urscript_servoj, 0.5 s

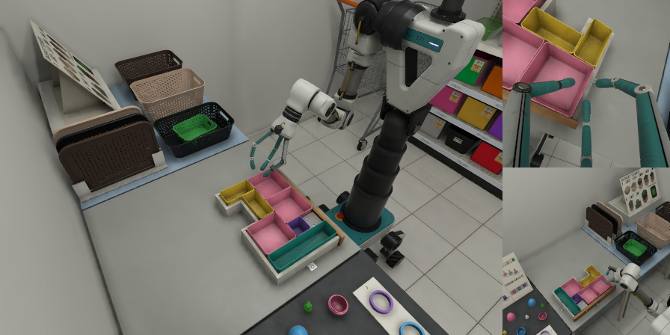R joints 3 4 -23 132 -8 -100 111, 508 -147 78, 56 2 -83, 0 -100 -3, 41, tips 0 -29 199, 21 13 199, -23 14 199. Torso joints 390. Base. Camera 938 467 829, -38 -60 -70, -84 54 0
servoj([0.0519, 0.0718, -0.4042, 2.3004, -0.1368, -1.7430, 1.9415])
rq_move(195)
set_thumb([0.000, -0.029, 0.199])
set_index([0.021, 0.013, 0.199])
set_middle([-0.023, 0.014, 0.199])
set_torso([0.390])
set_base([0.000, 0.000, 0.0000])

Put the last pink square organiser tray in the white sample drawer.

servoj([0.2668, 0.1036, -0.2459, 2.3664, 0.0356, -1.9983, 1.8660])
rq_move(164)
set_thumb([0.000, -0.037, 0.199])
set_index([0.032, 0.019, 0.199])
set_middle([-0.033, 0.019, 0.199])
